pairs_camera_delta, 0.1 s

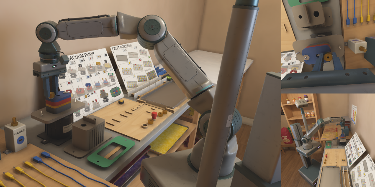R -334 -4 956, -8 93 36, -55 25 -79, 25. Base. Camera 563, 9 -93 -35

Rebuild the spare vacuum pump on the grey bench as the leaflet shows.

position x=+0 y=+0 z=+0 rotation rx=-2.6 ry=+27.4 rz=+10.4 grip=-25 | base forward=+0 left=+0 turn_left=+0.0
